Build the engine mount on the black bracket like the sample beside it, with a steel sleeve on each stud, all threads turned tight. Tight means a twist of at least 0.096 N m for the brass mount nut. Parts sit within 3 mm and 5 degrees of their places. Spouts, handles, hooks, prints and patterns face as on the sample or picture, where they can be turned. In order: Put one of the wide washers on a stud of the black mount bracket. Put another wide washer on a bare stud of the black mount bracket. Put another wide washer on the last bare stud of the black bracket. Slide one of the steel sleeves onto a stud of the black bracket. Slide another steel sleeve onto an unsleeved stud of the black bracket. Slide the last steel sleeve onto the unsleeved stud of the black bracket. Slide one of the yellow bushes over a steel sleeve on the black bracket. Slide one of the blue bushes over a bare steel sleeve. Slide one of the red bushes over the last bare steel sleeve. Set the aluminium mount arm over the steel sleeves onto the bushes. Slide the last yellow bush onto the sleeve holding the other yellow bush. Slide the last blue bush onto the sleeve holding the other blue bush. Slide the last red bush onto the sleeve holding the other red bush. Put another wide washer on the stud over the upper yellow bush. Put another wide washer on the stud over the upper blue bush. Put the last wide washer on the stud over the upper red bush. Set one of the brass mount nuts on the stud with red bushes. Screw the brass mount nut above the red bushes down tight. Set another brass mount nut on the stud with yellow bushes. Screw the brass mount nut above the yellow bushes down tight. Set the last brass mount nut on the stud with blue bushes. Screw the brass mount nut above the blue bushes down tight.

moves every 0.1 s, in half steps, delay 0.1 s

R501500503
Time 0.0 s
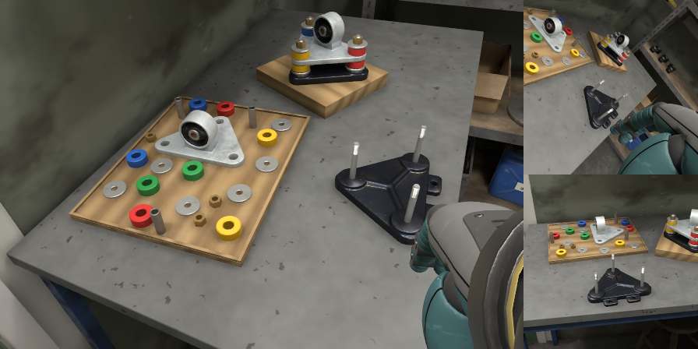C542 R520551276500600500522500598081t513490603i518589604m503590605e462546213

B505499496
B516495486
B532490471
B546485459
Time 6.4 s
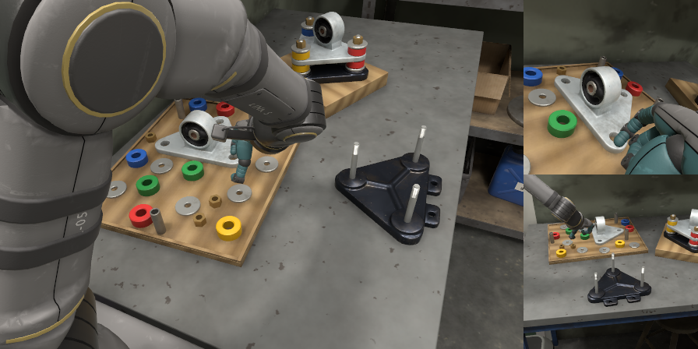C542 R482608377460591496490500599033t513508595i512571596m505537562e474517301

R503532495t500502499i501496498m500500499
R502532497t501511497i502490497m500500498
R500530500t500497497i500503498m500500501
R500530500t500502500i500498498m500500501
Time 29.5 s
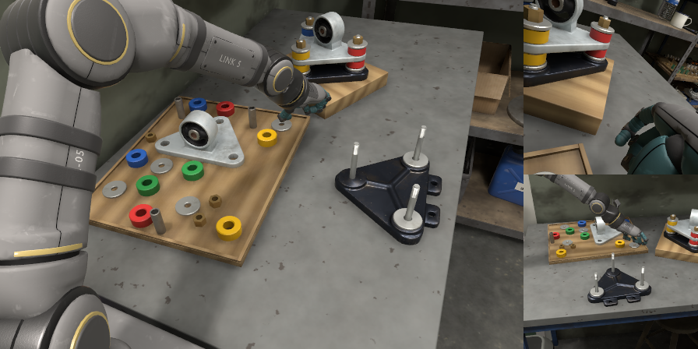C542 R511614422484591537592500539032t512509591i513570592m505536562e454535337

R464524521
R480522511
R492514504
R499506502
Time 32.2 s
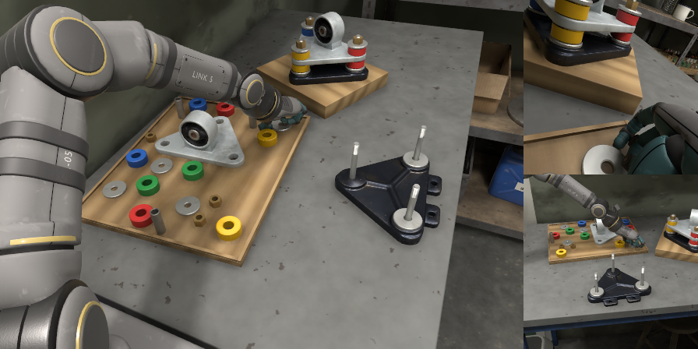C542 R502624427485591538593500536025t514513591i514565591m505536562e447542342

R503502499t499500500i500499500
R502504501t500502499i501497499m500500499
Rm500500498
Rt500504499i500496499m500500497
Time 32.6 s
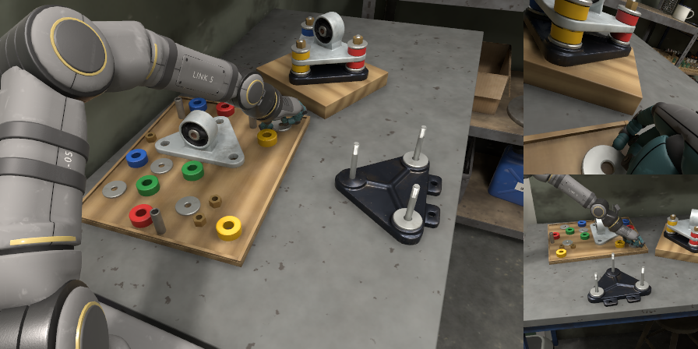C542 R502624427485591538593500536024t513514590i514564591m505536562e447542343

R500504500
Rm500500498
Rm500500498
R500506500t500505499i501495499m500500498
hold
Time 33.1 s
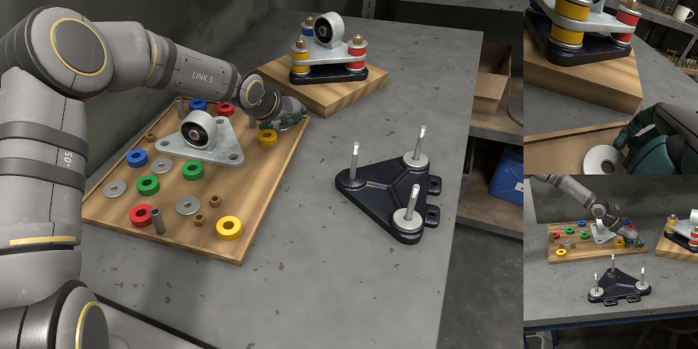C542 R502624427485591538593500536024t514514590i514564591m505536557e447542343

Rt500506499i501493499m500500498
hold
Rt500507499i501492499m500500498
hold
Rt500508498i501492498m500500498
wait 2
R501498498t499508498m500501499
R502490497
R506474492500504500500
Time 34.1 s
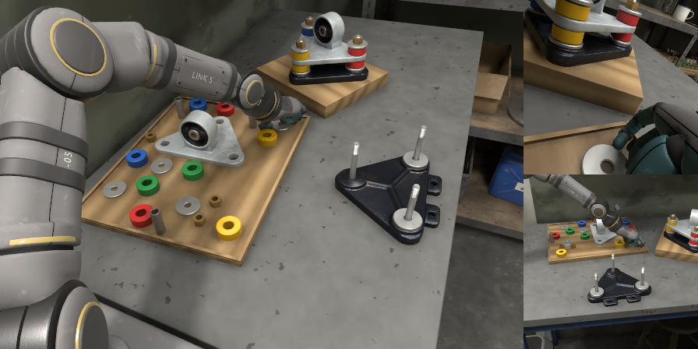C542 R502624427485591538593500536024t514514591i514564591m505537554e446542343

R512460482500508500500t499505499i500494499m500501499
R525452464500516500500t500503499i500496499
R539454442500524500500m500500501
R551454426500532500500
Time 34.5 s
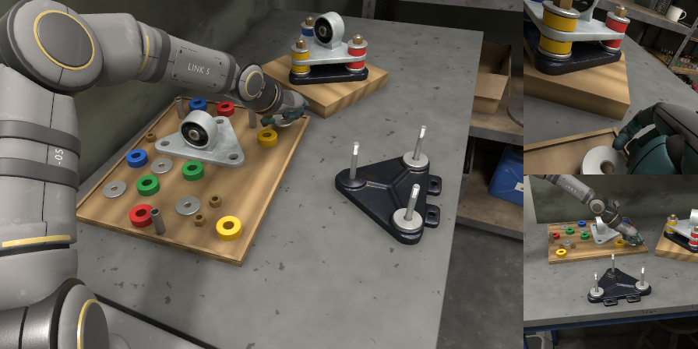C542 R504619424487591538595500532024t513514591i513564592m505538553e444539341

R559454414500536500500
R563452407500540500500i501495498
R565450404500540500500t500504499i501494498
R565450404500542500500t500505499i501493498m500500499
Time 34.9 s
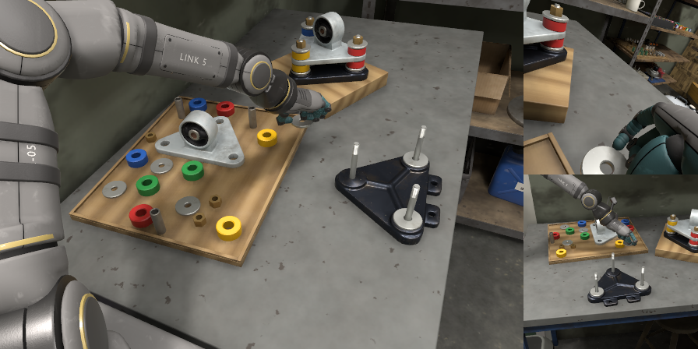C542 R514611411495591541599500512024t513514591i513564592m505538554e440535336

R564450406497540501500t500506499
R560456412497538501500t500507499i501492498
R553464422498534499500t500508498
R545478434500528500500i501491497
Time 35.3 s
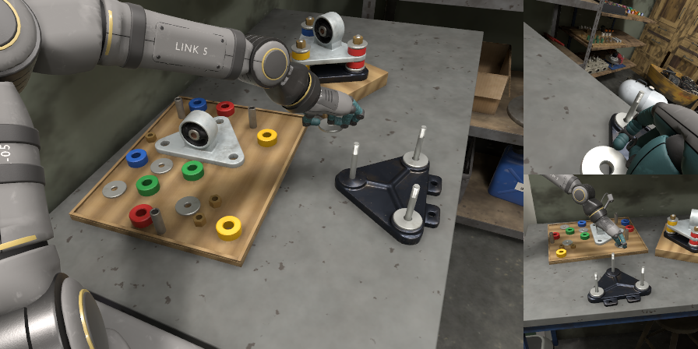C542 R525602394504591540599500488024t513514591i514564591m505538553e436532334

R536490447500522500500t501507498i501492498
R525502464500516500500t501505499i501495499
R516510480t501504499i501496499
R508510491t500504499m500500501
